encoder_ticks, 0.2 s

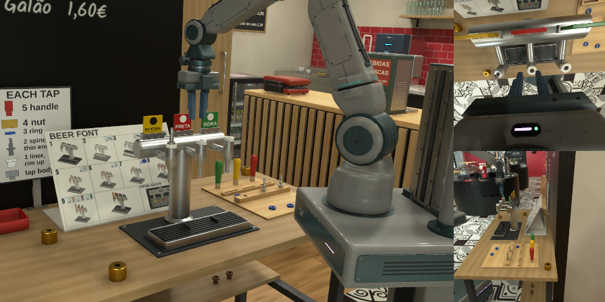R joints 43 20 0 101 0 60 16, 410 -334 355, 0 0 -100, -86 -50 0, 26. Torso joints 565. Base. Camera 531 971 581, -15 -96 -24, -99 14 6
2542,2270,2046,3192,2048,2731,2231,26,565,0,0,2048

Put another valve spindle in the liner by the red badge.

2596,2276,2026,3206,2055,2711,2155,26,565,0,0,2048
